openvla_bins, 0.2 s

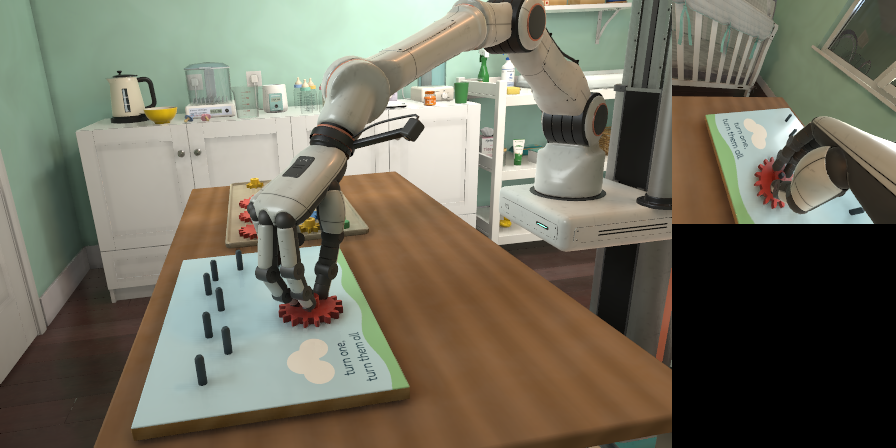R -35 90 685, 7 97 25, -72 23 -66, 13, tips 22 49 176, 34 82 178, 9 84 178, -14 61 79, -31 59 72. Base. Camera 348, -5 -95 -31

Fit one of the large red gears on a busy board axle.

128 128 128 128 128 128 26 126 116 131 130 136 130 128 132 129 128 128 128 128 128 128 128 128 128
